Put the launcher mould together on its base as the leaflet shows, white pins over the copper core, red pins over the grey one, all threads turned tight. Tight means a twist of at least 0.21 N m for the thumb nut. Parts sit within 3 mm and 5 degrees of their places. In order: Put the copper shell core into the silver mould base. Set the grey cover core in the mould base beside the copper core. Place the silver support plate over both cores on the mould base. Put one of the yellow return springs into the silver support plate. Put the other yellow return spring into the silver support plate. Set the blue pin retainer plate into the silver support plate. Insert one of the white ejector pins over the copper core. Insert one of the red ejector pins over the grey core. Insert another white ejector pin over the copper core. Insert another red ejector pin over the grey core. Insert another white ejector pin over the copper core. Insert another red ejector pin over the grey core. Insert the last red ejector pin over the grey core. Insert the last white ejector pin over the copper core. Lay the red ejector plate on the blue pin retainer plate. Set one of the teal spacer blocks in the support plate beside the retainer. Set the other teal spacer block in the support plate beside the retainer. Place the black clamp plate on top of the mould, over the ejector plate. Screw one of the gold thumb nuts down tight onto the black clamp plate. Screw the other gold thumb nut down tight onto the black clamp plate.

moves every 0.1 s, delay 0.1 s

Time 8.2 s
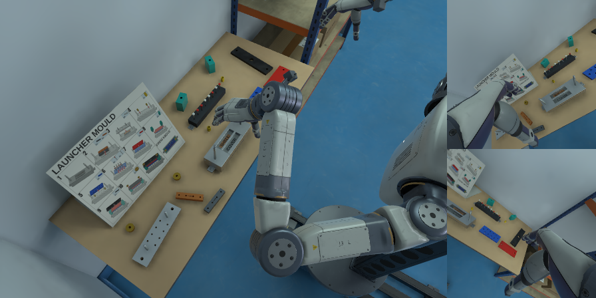C559 R597662459500600500415500552096t515488623i521606624m504606625r487607622l472604602e701617458 L515677374500600500585500447096t515512623i521394624m504394625r487393622l472396602e531664285

hold
B505500504
B518500515
B534500529
B547499540
B553497544
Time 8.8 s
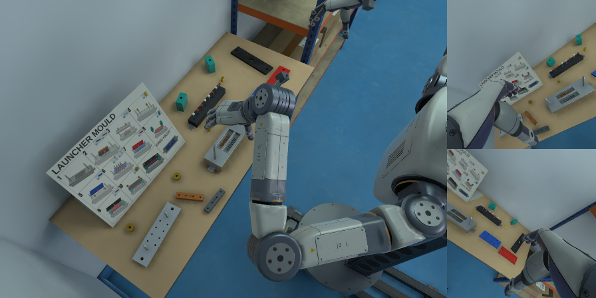C559 R580662460499600500411499546096t515488623i521606624m504606625r487607622l472604602e682617467 L503676369499600500589501454096t515512623i521394624m504394625r487393622l472396602e526664283

B552496542
B542496535
B526497523
B508499509
hold
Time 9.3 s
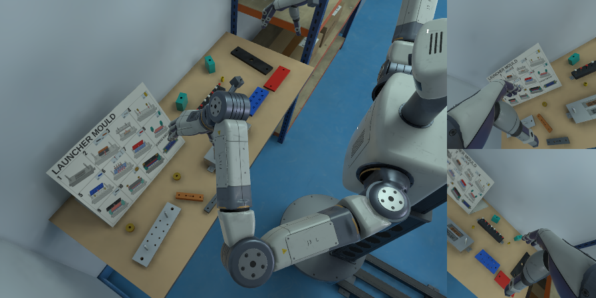C559 R550663462501600500407501536096t515488623i521606624m504606625r487607622l472604602e654617479 L484678364501600500593499463096t515512623i521394624m504394625r487393622l472396602e517664280

hold
hold
hold
hold
hold
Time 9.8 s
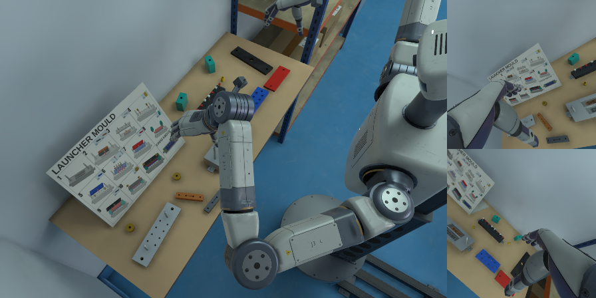C559 R552663462500600500407500537096t515488623i521606624m504606625r487607622l472604602e654617479 L485677364500600500593500463096t515512623i521394624m504394625r487393622l472396602e518664279

hold
hold
hold
hold
hold
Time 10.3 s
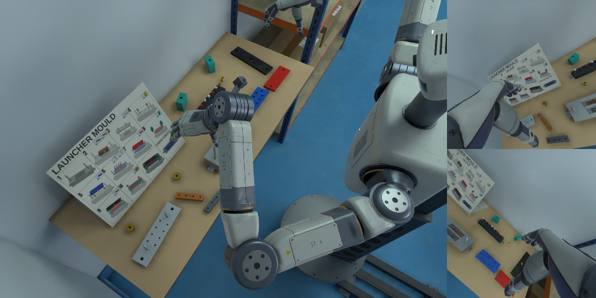C559 R552662462500600500407500537096t515488623i521606624m504606625r487607622l472604602e654617479 L485677364500600500593500463096t515512623i521394624m504394625r487393622l472396602e518664279

Li501500500r500513502l500503502
Li502500500m501500500r500546492l502524507
Li502500500m502500500r502561468l506556494
Lr503549450l507561465
Lr502521455l504538454
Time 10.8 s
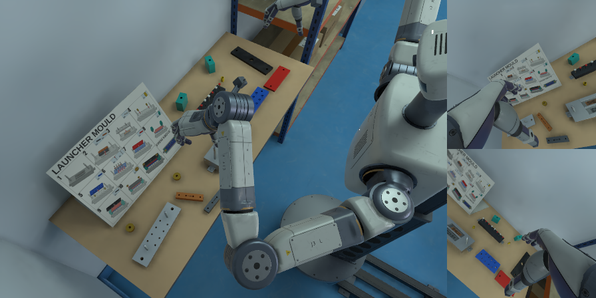C559 R552662462500600500407500537096t515488623i521606624m504606625r487607622l472604602e654617479 L486677364500600500593500463096t515512623i523395624m505394625r488450602l476439605e518664279

Lr501504476l501509465
Ll500500488
Lt500498501i501503501m500502500r500500497l501499495
L499502499500502500500t500488501i501515501m500512500
L498506499500504500500
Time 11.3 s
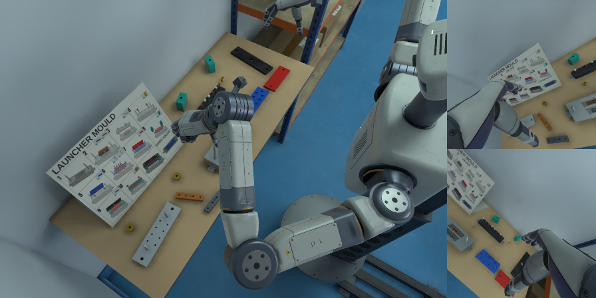C559 R552662462500600500407500537096t515488623i521606624m504606625r487607622l472604602e654617479 L485677363500600500593500463094t515508624i524400626m506398625r490460567l479461561e518665279

L497513497500509500500t500487501i500511500m500512500
L495520495500514500500t500488500i500510500m500512500
L493525493500518500500t500487500i500512500m500512500
L493528493500520500500t500489500i500511500m500512500
L493529494500520500500t500489500i500511500m500512500
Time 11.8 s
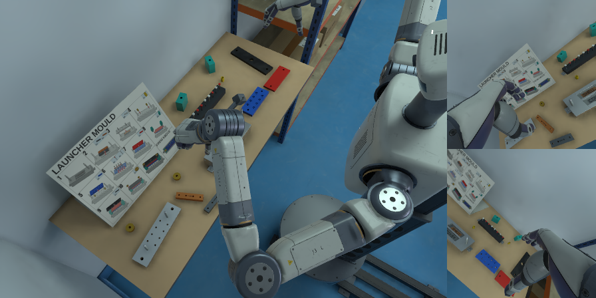C559 R552662462500600500407500537096t515488623i521606624m504606625r487607622l472604602e654617479 L483687361500600500581500441054t515488625i524420626m506418625r490460566l479461560e521671272

L493529494500520500500t500490500i500505500m500510500
L493529494500521500500t500498500i500505500m500505500
L493529493500521500500t500497500m500503500
L492529493501520500500t500497499i499504499m500503499
L492529494501521500500t500499500i500501500m500501500
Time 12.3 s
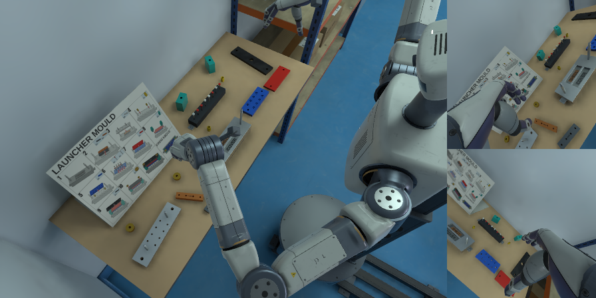C559 R552662462500600500407500537096t515488623i521606624m504606625r487607622l472604602e654617479 L480700358500600499558500418038t515481625i524428626m506427625r490460566l479461560e524678267

L493529494500521500500t500499500
L493529493500520500500i500499500
L493529494500520500500t500499500
L493529494500521500500e499510505
L494528495500521500500e498507506
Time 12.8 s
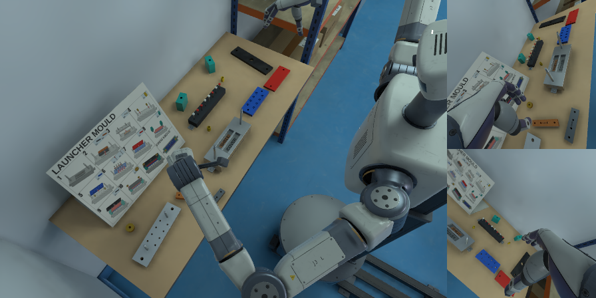C559 R552662462500600500407500537096t515488623i521606624m504606625r487607622l472604602e654617479 L476715355500600500525500403036t515479624i524428625m506428625r490460566l479461560e526684266

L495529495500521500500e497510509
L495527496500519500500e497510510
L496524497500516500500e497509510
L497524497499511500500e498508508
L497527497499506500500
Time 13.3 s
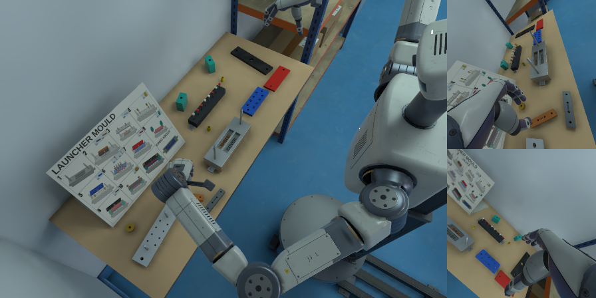C559 R552662462500600500407500537096t515488623i521606624m504606625r487607622l472604602e654617479 L474729353500600500493500400035t515479624i523428625m506428625r490460566l479461560e524689270

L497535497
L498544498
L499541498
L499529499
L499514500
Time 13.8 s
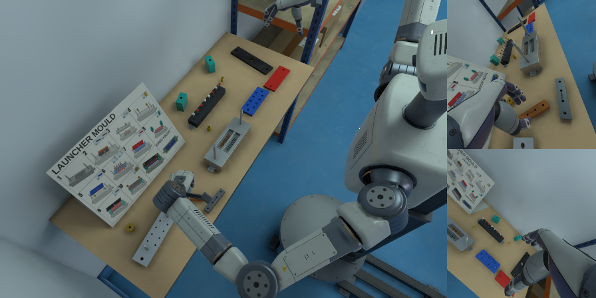C559 R552662462500600500407500537096t515488623i521606624m504606625r487607622l472604602e654617479 L472748352500600499490499401035t515479624i523428625m506428625r490460566l479461560e525697273

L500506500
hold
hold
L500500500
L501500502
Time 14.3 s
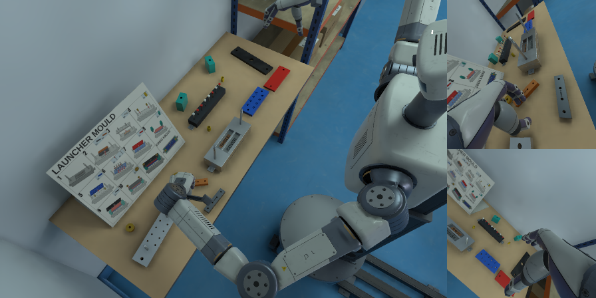C559 R552662462500600500407500537096t515488623i521606624m504606625r487607622l472604602e654617479 L472749352500600499490499401035t515479624i523428625m506428625r490460566l479461560e526697273

L502500506500498500500
L503500513500495500500
L505500521500491500500
L507500526500490500500
L506499523501491500500
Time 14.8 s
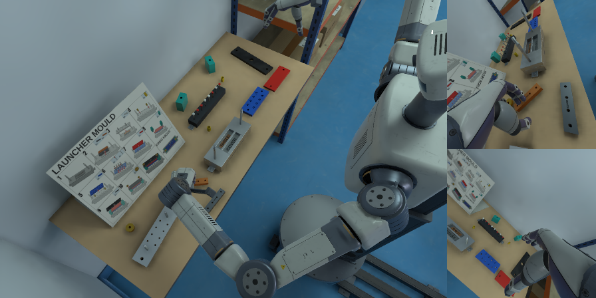C559 R552662462500600500407500537096t515488623i521606624m504606625r487607622l472604602e654617479 L474749358500600499498499400035t515479624i523428625m506428625r490460566l479461560e525698274

L504499516501494500500
hold
L501500502
hold
hold
L501500502500497500500
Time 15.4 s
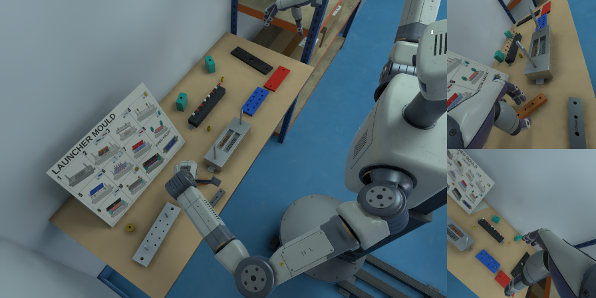C559 R552662462500600500407500537096t515488623i521606624m504606625r487607622l472604602e654617479 L475749363500600500505500400035t515479624i523428625m506428625r490460566l479461560e525699276

L501500505500495500500
L502500507500494500500e499497500
L502500507500495500500
L501500504
L500500502
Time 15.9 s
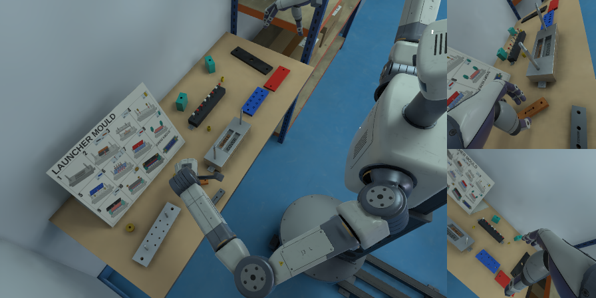C559 R552662462500600500407500537096t515488623i521606624m504606625r487607622l472604602e654617479 L476749366500600500513500401035t515479624i523428625m506428625r490460566l479461560e524698276

hold
hold
L500504500
L500508500
L500513500
L500515500
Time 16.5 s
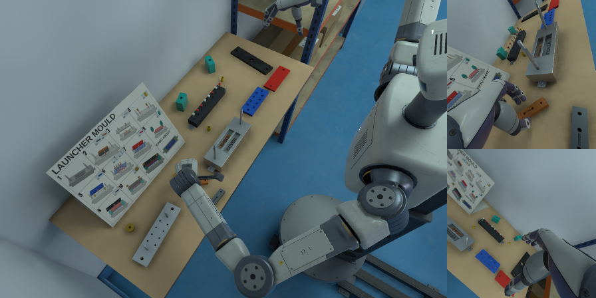C559 R552662462500600500407500537096t515488623i521606624m504606625r487607622l472604602e654617479 L476751366500600500513500401035t515479624i523428625m506428625r490460566l479461560e524699276

L500514500
L500509500500499501500
L500504500
hold
hold
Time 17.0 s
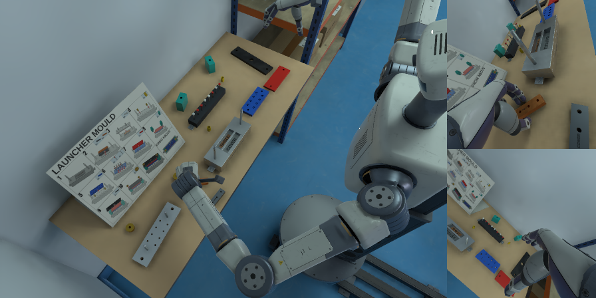C559 R552662462500600500407500537096t515488623i521606624m504606625r487607622l472604602e654617479 L476756366500600500514500401035t515479624i523428625m506428625r490460566l479461560e525701277

Lt500494500i500505500m500506500
Lt500488500i500511500m500512500
Lt500488500i500511500m500512500
Lt500497499i500501500m500502499
Lt501491497i499502499m500503498r500499498l500499498
Lt501483494i499506497m500507496r500500497l501500497
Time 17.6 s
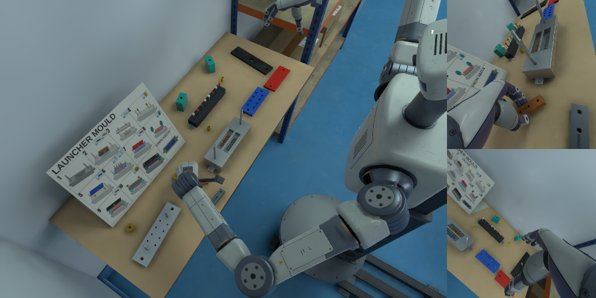C559 R552662462500600500407500537096t515488623i521606624m504606625r487607622l472604602e654617479 L476756366500600500514500401020t515471625i524436626m506436626r490460566l479461560e525701277

Lt502480493i499509497m500510496r500500497l501500497
Li499509497r500500497l501500497
Li499510497m499510496r500500497
Lr500500497l500500498
Lr500500497l500500498
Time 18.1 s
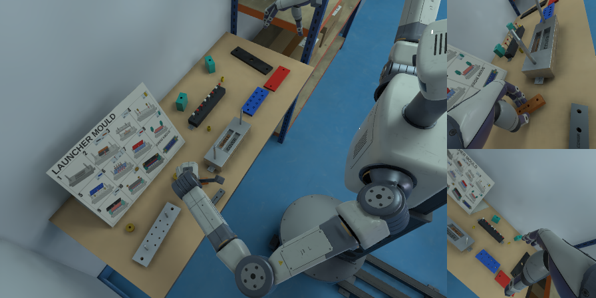C559 R552662462500600500407500537096t515488623i521606624m504606625r487607622l472604602e654617479 L476756366500600500514500401017t516468624i524437625m506437625r490460561l479461556e525701277

hold
L500496500m500510496r500499497l500499498
L500489500
L500476500
L500462501r500499499l500499498
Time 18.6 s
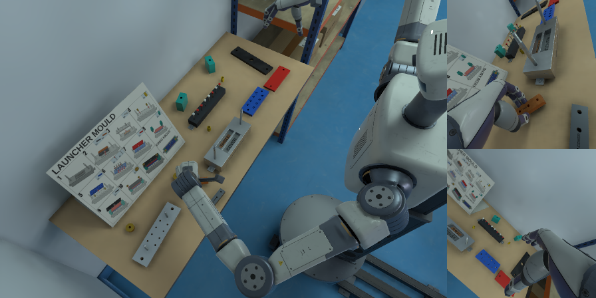C559 R552662462500600500407500537096t515488623i521606624m504606625r487607622l472604602e654617479 L476752366500600500514500401017t516469624i524437625m506437625r490459557l478460553e525700276

L500449500
L500442500e492475498
L501441502r499499499l500499499e491474501
L504444506e492477503
L507455509
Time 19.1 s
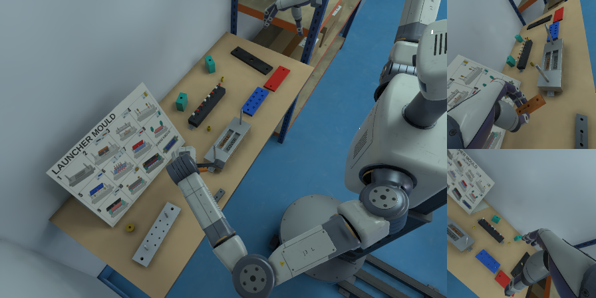C559 R552662462500600500407500537096t515488623i521606624m504606625r487607622l472604602e654617479 L476728367499600500514500401017t516469624i524437625m506437625r490458556l478458551e522691275

L508467511500498500500
L509480514500493500500
L511486517501488501500
L515490520502484502500
L518492524503481503500
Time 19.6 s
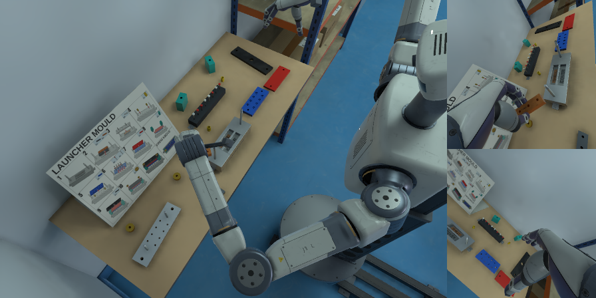C559 R552662462500600500407500537096t515488623i521606624m504606625r487607622l472604602e654617479 L482714375498600501529501404017t516469624i524437625m506437625r490458556l478458550e520685278

L521496529503480503500
L522499532503480503500
L523501533503480503500
L524502533503480503500
L524502532503480503500e492502535
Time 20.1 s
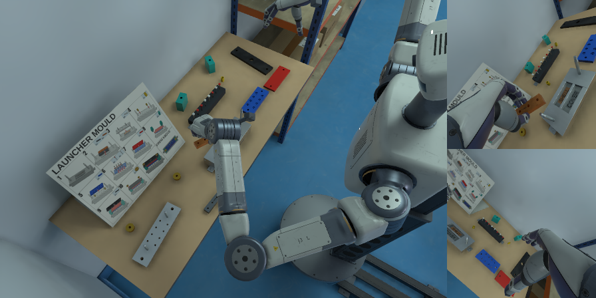C559 R552662462500600500407500537096t515488623i521606624m504606625r487607622l472604602e654617479 L492714391492600504559508420017t516469624i524437625m506437625r490458556l478458550e517687288

L522504531502480503500
L520506528502480503500
L517510525502481502500
L514512519502485502500
L510512514502490502500
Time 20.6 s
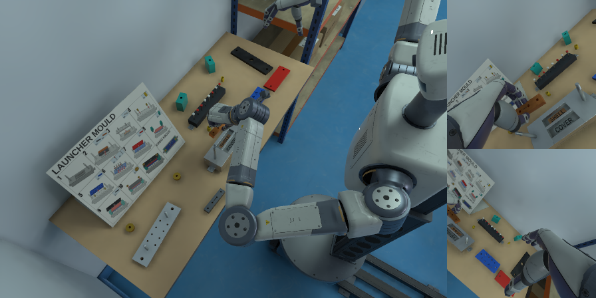C559 R552662462500600500407500537096t515488623i521606624m504606625r487607622l472604602e654617479 L501717403487599504580513442017t516469624i524437625m506437625r490458556l478458550e514689304

L508519511501494501500
L508531511
L507542509
L504546505e507520501
L501540501
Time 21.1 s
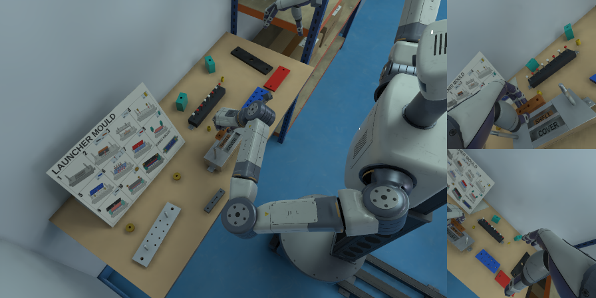C559 R552662462500600500407500537096t515488623i521606624m504606625r487607622l472604602e654617479 L505735409485599504584515448017t516469624i524437625m506437625r490458556l478458550e517699312

L500528499
L500515499
hold
hold
hold
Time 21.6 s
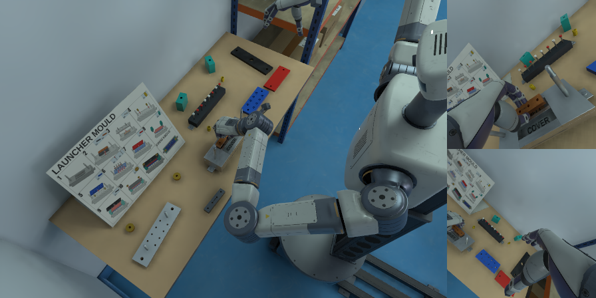C559 R552662462500600500407500537096t515488623i521606624m504606625r487607622l472604602e654617479 L504743409485599504584515448017t516469624i524437625m506437625r490458556l478458550e519703311

L501499500
L501501500500501501500
L501503500
L501505499500501501500t500482494r500499500
L500504500
L501502501
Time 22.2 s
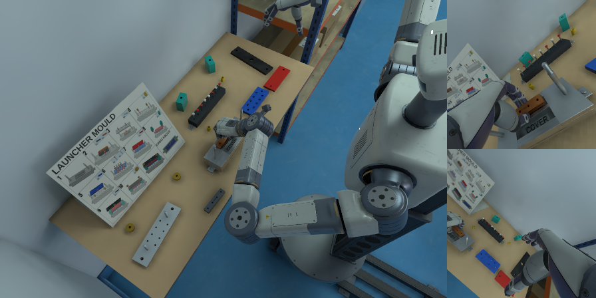C559 R552662462500600500407500537096t515488623i521606624m504606625r487607622l472604602e654617479 L505745408484599504583516447017t515469624i524437625m506437625r490457556l478458550e519704310

L501500502
L501501500502500499500
L500501499504500498500
L501501498
L501500499501500498500
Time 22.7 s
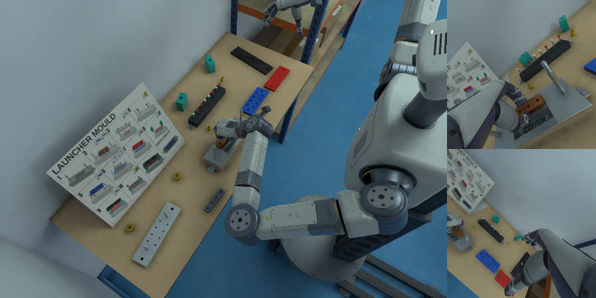C559 R552662462500600500407500537096t515488623i521606624m504606625r487607622l472604602e654617479 L505745409485599507583516447017t515469624i524437625m506437625r490457556l478458550e519704309

L501499500498500496500
L499499501496500493500
L498500502494501491500
L498500501494501491500
L498500501496500494500
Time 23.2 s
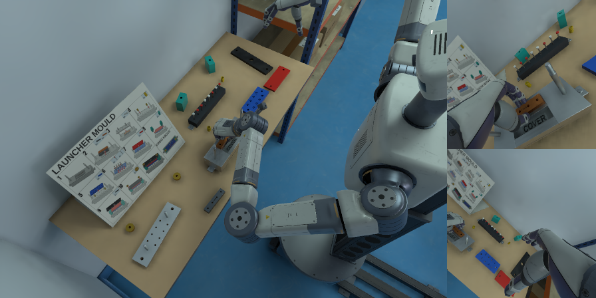C559 R552662462500600500407500537096t515488623i521606624m504606625r487607622l472604602e654617479 L505746409496600502584505446017t515469624i524437625m506437625r490457556l478458550e519703311

L499500500t501486496i499507498m500508497
L500500500t500495499i500502499m500503499
Lt500501500i500499500m500499500
Lt500503500i500497500m500497500
Lt500504500i500496500m500495500
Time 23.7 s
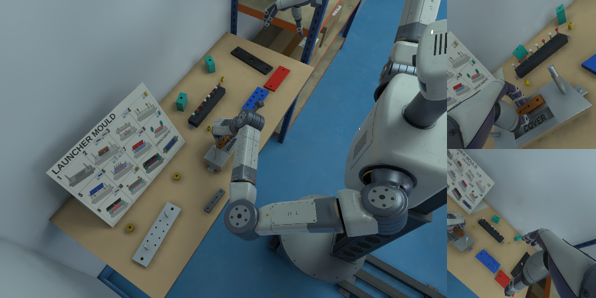C559 R552662462500600500407500537096t515488623i521606624m504606625r487607622l472604602e654617479 L504746409499600500584500446020t515470624i524436625m506436625r490457556l478458550e519703312

Lt500504500r500501502l500501501
Lt500503500i500497500m500497500r500503503l501502505
Lt500502500r500502506l501501504
Lm500499500r500501504l501501506
Lr500500503
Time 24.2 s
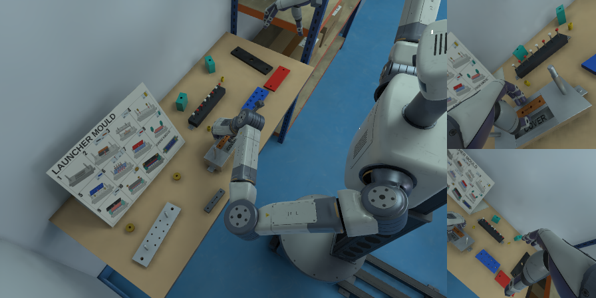C559 R552662462500600500407500537096t515488623i521606624m504606625r487607622l472604602e654617479 L504746409499600500584500446029t515475624i524431625m506431625r490460561l478460555e519703312

Lr500500502l500501504
Lr500500502
Lr500500502
Lr500500502l501500501
L500497500t500501500r500500502
L500491500e497492500
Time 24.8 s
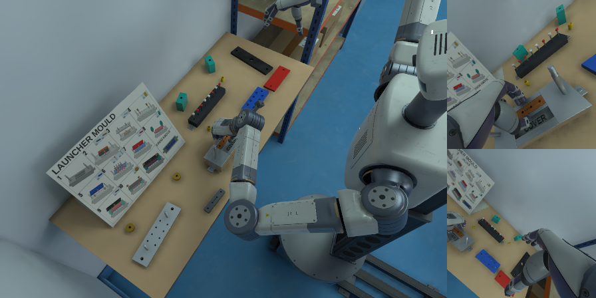C559 R552662462500600500407500537096t515488623i521606624m504606625r487607622l472604602e654617479 L504746409499600500584500446029t515475624i524431625m506431625r490460565l479461560e519702312

L500478500t500503500i500497500m500497500
L500464499
L499453494m500498500
L497450484
L496456471500501500500e493477475
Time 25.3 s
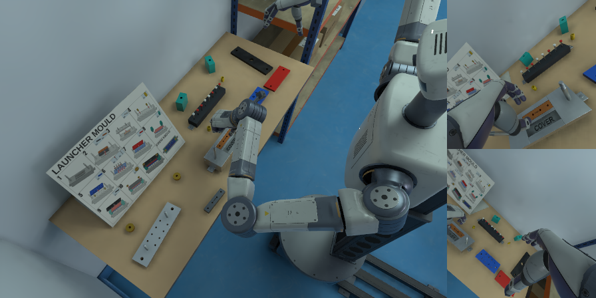C559 R552662462500600500407500537096t515488623i521606624m504606625r487607622l472604602e654617479 L504728406499600500584501446035t515478624i524428625m506428625r490460566l479461560e516694311

L493468458e496481460
L491480448500502499500
L491489444
L491494443499502499500
L491496444
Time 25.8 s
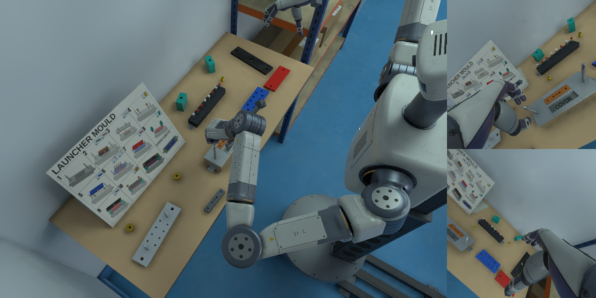C559 R552662462500600500407500537096t515488623i521606624m504606625r487607622l472604602e654617479 L501718384499600500583501445035t515478624i524428625m506428625r490460566l479461560e516689292

L491498444499502499500
L491500444e525489443
L491507446500502500500
L492521452
L495537464500501499500
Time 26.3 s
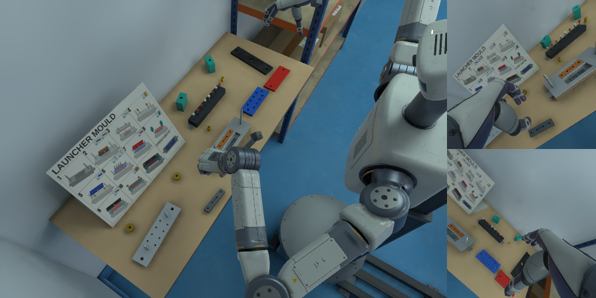C559 R552662461500600500407500537096t515488623i521606624m504606625r487607622l472604602e654617479 L496721354500600500581500442035t515478624i524428625m506428625r490460566l479461560e531685258

L497548479
L498553491
L499553497
L500543500
L501531500
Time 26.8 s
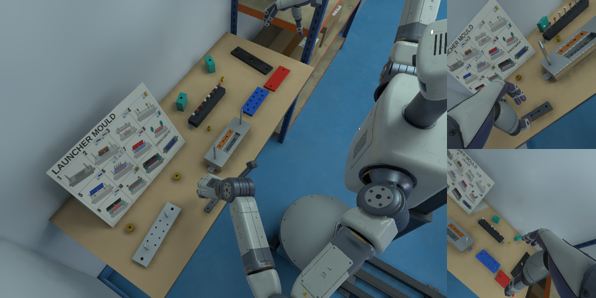C559 R552662462500600500407500537096t515488623i521606624m504606625r487607622l472604602e654617479 L495743348501600499581499441035t515478624i524428625m506428625r490460566l479461560e537690253

L500517500
hold
hold
hold
L500503500
L499508500
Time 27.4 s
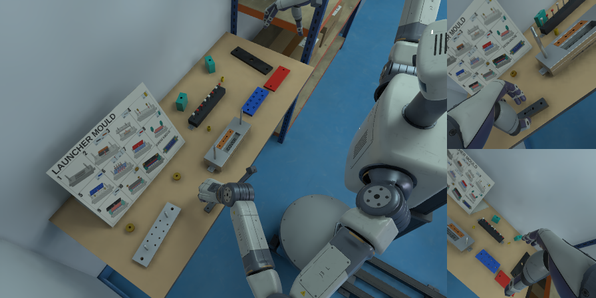C559 R552662462500600500407500537096t515488623i521606624m504606625r487607622l472604602e654617479 L495749348501600499581499441035t515478624i524428625m506428625r490460566l479461560e537693254

L500513500
L500515500e500504502
L500513500e499502502
L499509500
hold
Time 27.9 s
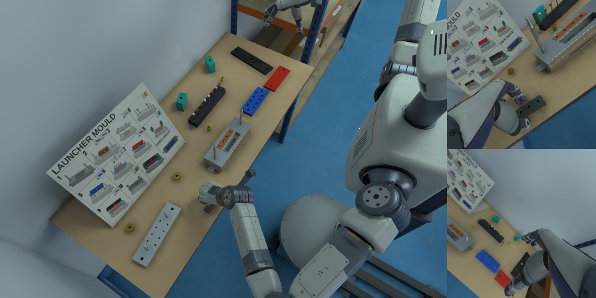C559 R552662462500600500407500537096t515488623i521606624m504606625r487607622l472604602e654617479 L495755348501600499581499441035t515478624i524428625m506428625r490460566l479461560e537695254

hold
L500500500
Lt500489500i500510500m500512500
hold
Lt500489500i500511500m500511500
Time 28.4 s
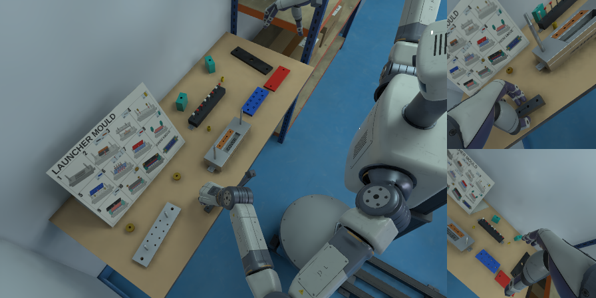C559 R552662462500600500407500537096t515488623i521606624m504606625r487607622l472604602e654617479 L495756348501600499581499441020t515471624i524435625m506436626r490460566l479461560e537695254

Lt500502500i500504500m500501499
Lt501494498i499502499m500504498l500500499
Lt502485495i498505498m499508496r500500497l500500497
Lt502477492i498507497m499510495
Lt502479493i499508497m499510496r500500497l501500497
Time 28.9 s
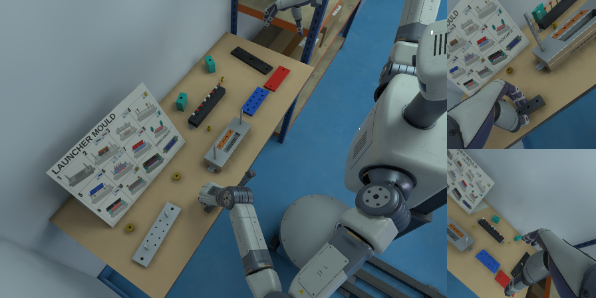C559 R552662462500600500407500537096t515488623i521606624m504606625r487607622l472604602e654617479 L495756348501600499581499441017t515470624i523437625m506438625r490460564l479461558e537695254

Li499509497m500511496r500500497l501499498
Ll501499498
Lr500500497l500500498
Ll500500498
Lr500499497l500500498
L500499500
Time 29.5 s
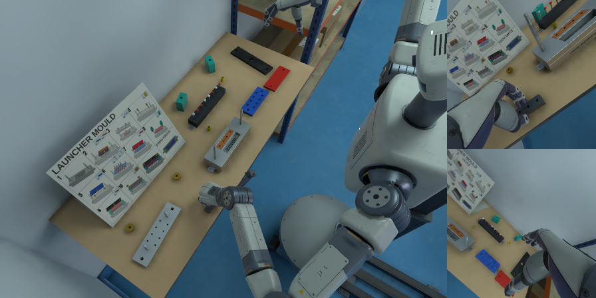C559 R552662462500600500407500537096t515488623i521606624m504606625r487607622l472604602e654617479 L495756348500600499581499441017t515470624i524438625m507438625r490460559l479460554e537695254

L500493500r500499498l500499498
L500485500
L500471501
L501459502t501480493r500499499l500499499
L502451507
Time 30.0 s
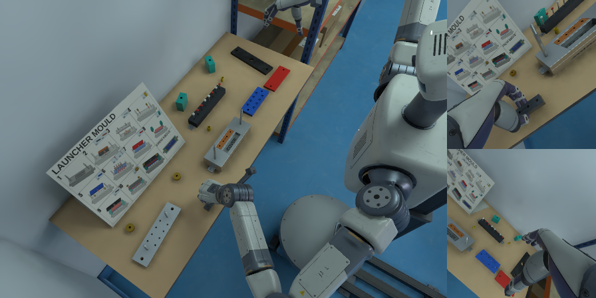C559 R552662462500600500407500537096t515488623i521606624m504606625r487607622l472604602e654617479 L495748348500600500581499442017t515470624i524438625m507438625r490459557l478459552e537693254

L504450514
L508455527500499502500r499499499
L512462537501499503500e476498531
L514472546501498504500e472501541
L515480550501498504500
